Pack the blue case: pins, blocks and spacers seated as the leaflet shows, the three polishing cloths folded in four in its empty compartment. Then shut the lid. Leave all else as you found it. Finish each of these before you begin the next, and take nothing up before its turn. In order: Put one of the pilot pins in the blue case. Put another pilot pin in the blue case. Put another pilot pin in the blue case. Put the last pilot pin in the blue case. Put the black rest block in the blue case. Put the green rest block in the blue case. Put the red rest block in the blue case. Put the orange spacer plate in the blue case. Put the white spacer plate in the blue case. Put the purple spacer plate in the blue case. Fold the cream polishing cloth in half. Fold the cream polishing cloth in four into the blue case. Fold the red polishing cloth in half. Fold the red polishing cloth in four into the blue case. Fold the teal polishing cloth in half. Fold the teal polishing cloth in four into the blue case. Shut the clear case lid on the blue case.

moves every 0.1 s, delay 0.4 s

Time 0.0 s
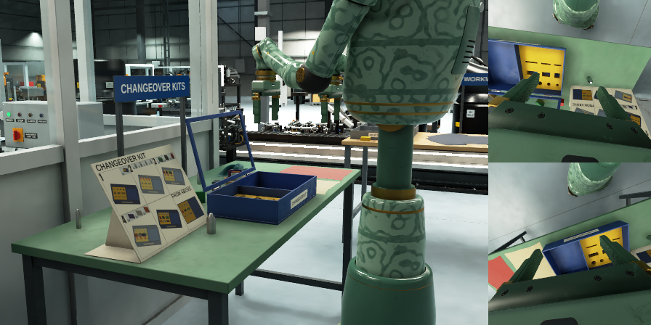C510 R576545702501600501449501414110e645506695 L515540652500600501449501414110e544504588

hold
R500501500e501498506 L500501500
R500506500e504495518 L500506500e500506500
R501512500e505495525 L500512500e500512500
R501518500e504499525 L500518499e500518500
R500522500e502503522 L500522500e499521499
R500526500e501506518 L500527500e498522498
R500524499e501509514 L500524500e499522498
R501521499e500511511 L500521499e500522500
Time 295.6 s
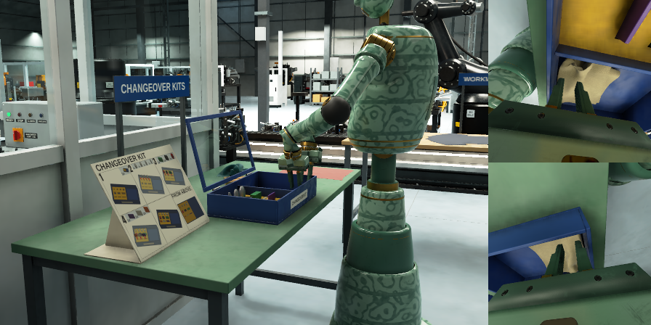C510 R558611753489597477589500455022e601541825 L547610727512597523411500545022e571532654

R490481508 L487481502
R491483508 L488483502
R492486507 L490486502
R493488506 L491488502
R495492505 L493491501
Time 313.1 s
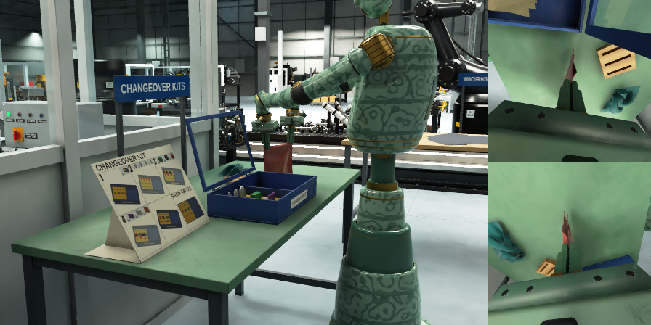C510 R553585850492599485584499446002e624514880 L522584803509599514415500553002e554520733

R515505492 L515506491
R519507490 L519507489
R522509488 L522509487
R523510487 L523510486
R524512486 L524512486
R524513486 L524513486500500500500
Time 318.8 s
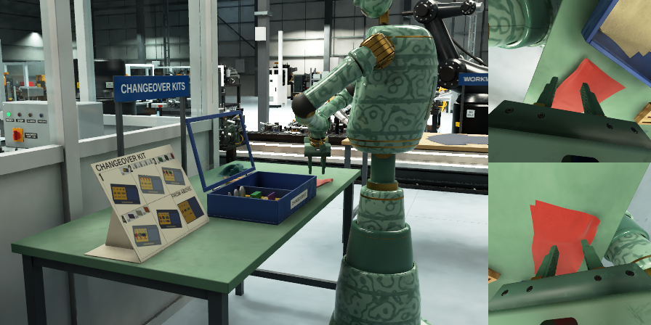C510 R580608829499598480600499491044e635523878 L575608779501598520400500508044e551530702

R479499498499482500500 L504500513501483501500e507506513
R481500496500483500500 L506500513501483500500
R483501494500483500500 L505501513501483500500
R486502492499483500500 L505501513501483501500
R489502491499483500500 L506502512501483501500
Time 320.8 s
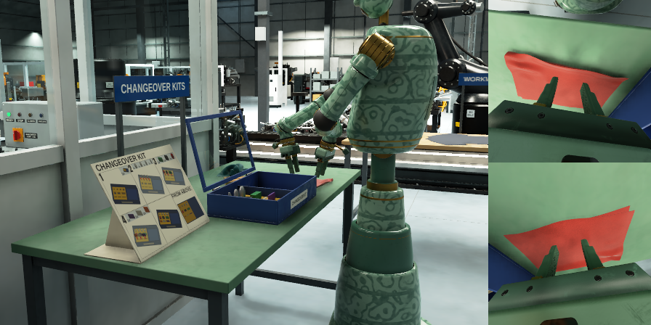C510 R556615818522597486554500584044e603531851 L581615801478597513447499415044e575545726

R500511499 L502511501
R500514499 L502513501
R499515499 L501513501
R499514499 L501513500
R500511499 L501511500
R500507500 L501507500
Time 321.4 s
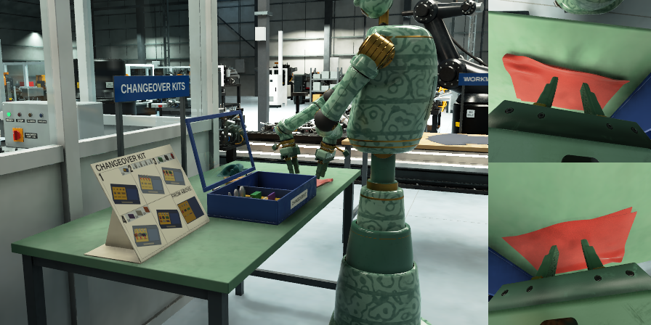C510 R556618818522597486554500584044e603532850 L582618802478597513447499415044e576545727

R500504500 L501504500
R500503500 L500503500
R501503500 L500503500
R501503500 L500502500
R500503500 L500502500
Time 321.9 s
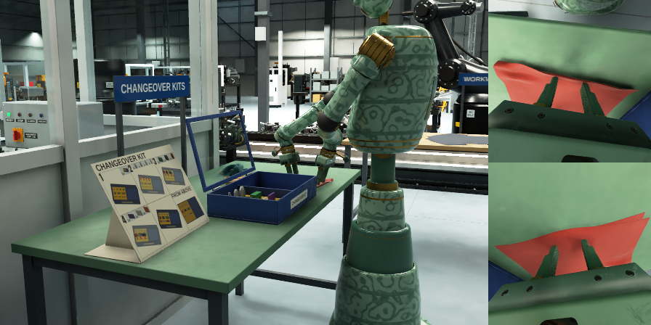C510 R555625817522597486554500584044e602534845 L582624802478597513447499415044e578546728

R500502500 L500503500
R500502499 L500503499
R500503499 L500503499
R500504500
L500503499
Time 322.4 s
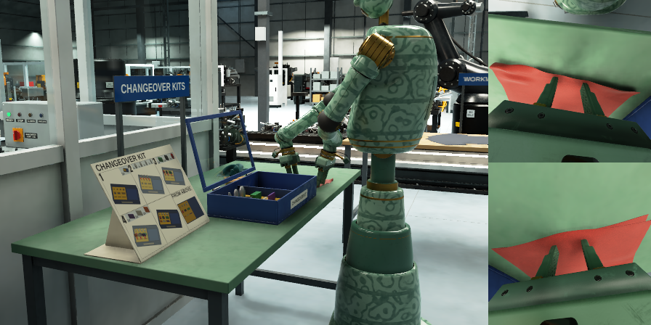C510 R556626817522597486554500584044e602535843 L582626802478597513447499415044e579547729

R501503500
hold
R501502500
hold
hold
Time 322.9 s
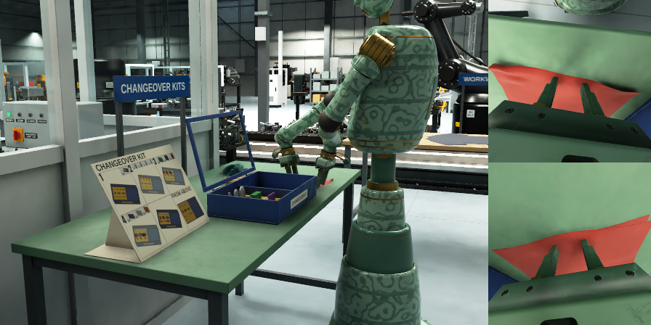C510 R555627817522597486554500584044e602535842 L582626802478597514447500415044e579547729

R501502500500500500493 L500503499499500500493
hold
R501503500500500500493 L500502499
L499502499500500500493
R501503500500499500493
R501502500 L499503499499500500493
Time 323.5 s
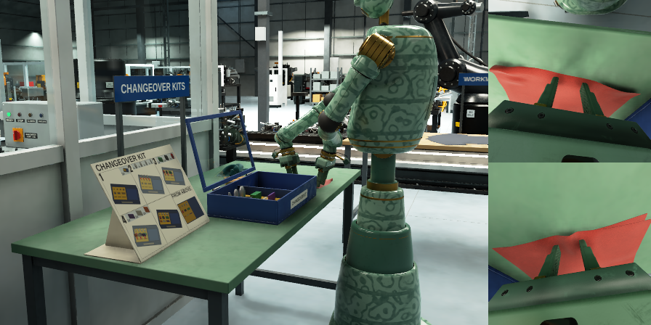C510 R555627817522597486554500584037e602535843 L582626802478597514447500415043e579547728

R501502500500500500493
L499503499500500500493
R500503501500500500493
L499502499499499501493
R501503501500500500496
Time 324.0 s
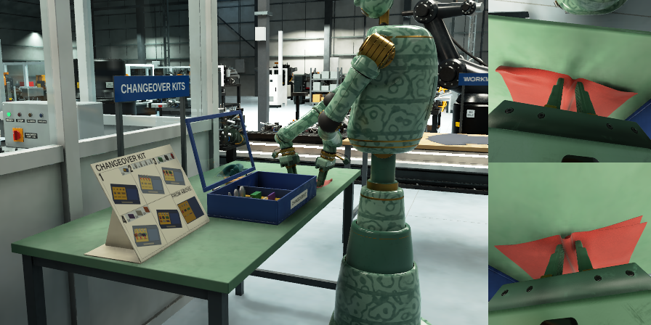C510 R555627817522597486553500585016e602535843 L582626802478597514446500416023e579547729

L500503499500500500497
R501502500501500500496
L500503499500500500497
R500503501
hold
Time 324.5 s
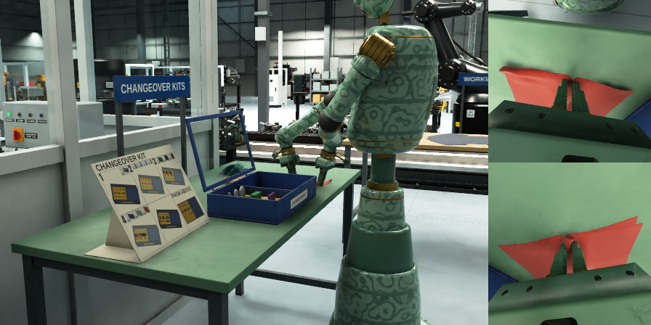C510 R555627817521597486554501584011e602535843 L582626802478597513447499415004e580547729

L500502499
R501502501
L500503499
hold
hold
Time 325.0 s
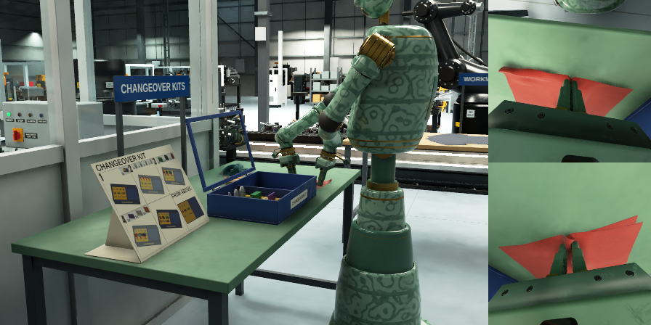C510 R555627817521597486554500584011e602535843 L582626802477596514447500415002e579547729

R500503501
hold
hold
hold
hold
hold
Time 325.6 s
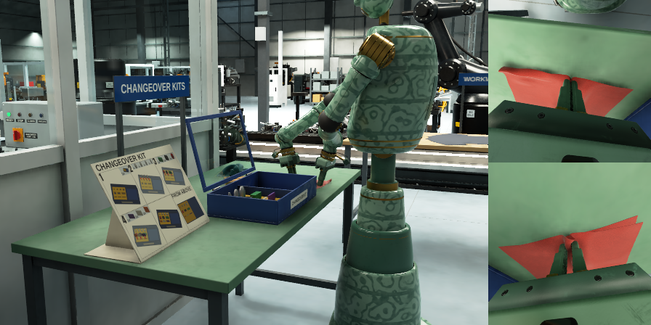C510 R555627817521597486554500584011e602535843 L582626802477596514447500415002e579547728

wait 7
R500500500
hold
hold
hold
R500500501500500500510
R500500500500500500505
hold
hold
hold
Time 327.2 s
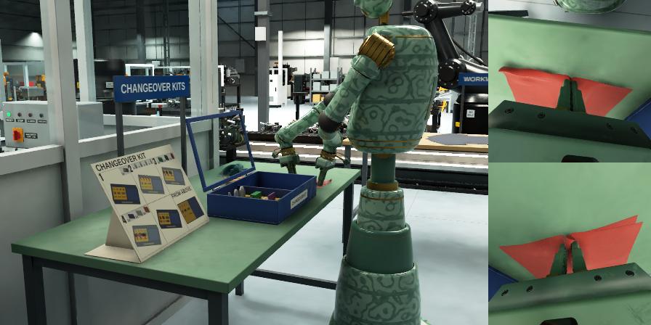C510 R555627817521597487554500584011e602535843 L582626802477596514447500415002e579547728

hold
R499500500500500500492
R500501500500500500492
R500502501500500500495
R500502501500500500495
R500502500500500500495
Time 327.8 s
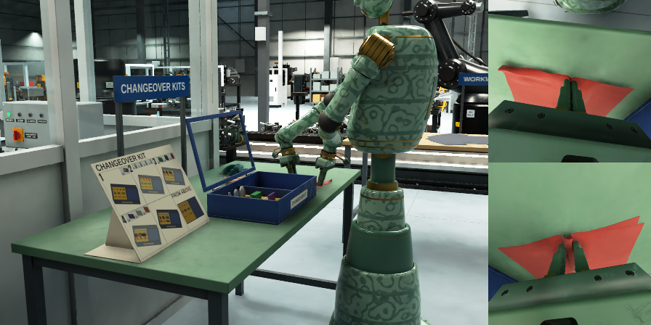C510 R555627817521597487554500584011e602535843 L582626802477596514447500415002e579547728

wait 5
R500498501 L500498499
R501493501 L500493499
R501485500 L500486500
R501480500 L500481500
R501479500 L500479500
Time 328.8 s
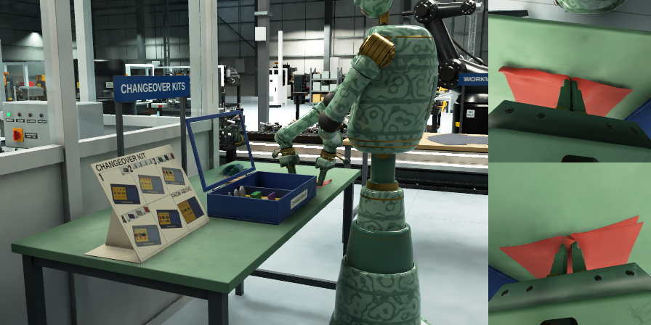C510 R555627817522597487554500584010e602535842 L582626802477596514447500415002e579547728

R501480500 L500480500
R500483500 L500483500
R501488500 L500488500
R501494499 L500494500
hold
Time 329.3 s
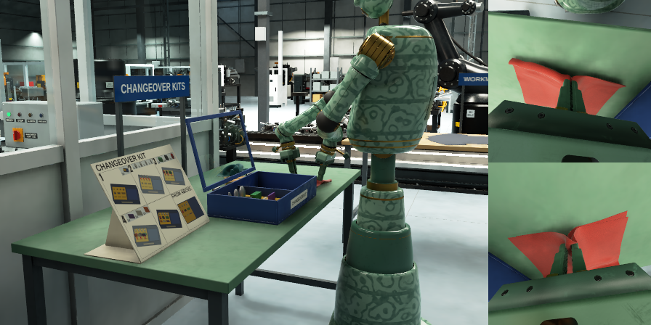C510 R555620817521597487554500584010e603533849 L582620802478596514447500415002e577546726

hold
R500499500
L501499500
L501499500500500499500
hold
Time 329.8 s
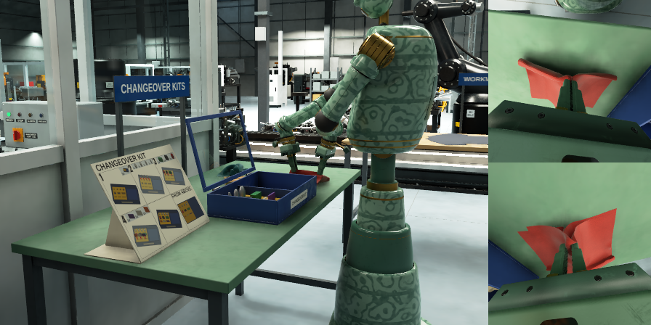C510 R556614817521597487554500584010e603531852 L582613802478597514447500415002e576546725

hold
hold
hold
R500502500 L500503500
R500505500 L500505500
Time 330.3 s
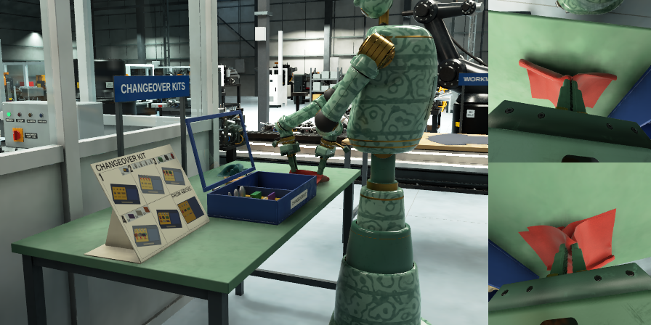C510 R555614817521597487554500584010e603530852 L582613802479597514447500415002e576546725

R500508500 L501508500e500499503
R500510500 L501510499
R501512499 L500512500
R501513499 L500513500
R500513500 L501513500
R500512500 L501512499
R500510500 L500511499
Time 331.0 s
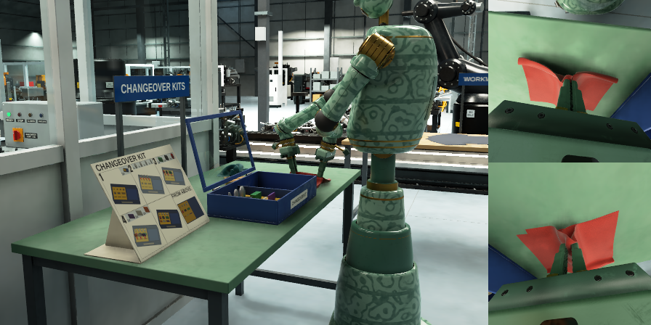C510 R555617817522597487554500584010e603532850 L582617802478597514447500415002e576546726

R500508500 L500509499
R500506500 L500506500
R500504500 L500505500
hold
hold
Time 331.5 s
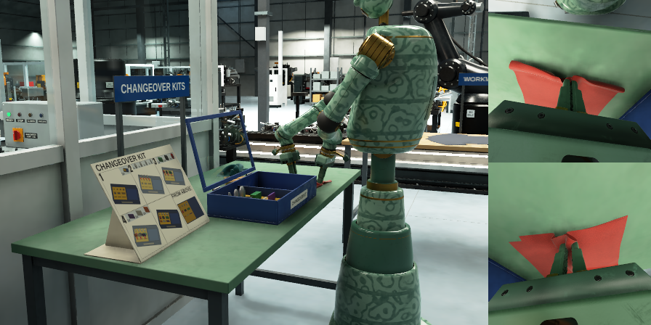C510 R556624817522597487554500584010e603535845 L582623802479597514447500415002e578547727

R500500500
hold
R500500500500500500540
R500499500500500500540
R500498500500500500540
